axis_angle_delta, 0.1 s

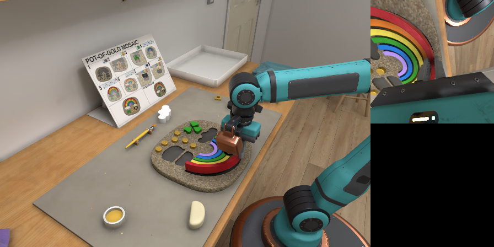R 259 207 76, -6 -2 -100, -96 -28 6, 13. Camera -124 783 645, 61 -55 -57, -65 -76 2

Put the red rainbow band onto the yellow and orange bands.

position: 0.1 0.0 -0.7; rotation: 0.46 -0.86 -0.23 0.3; gripper: 0.0
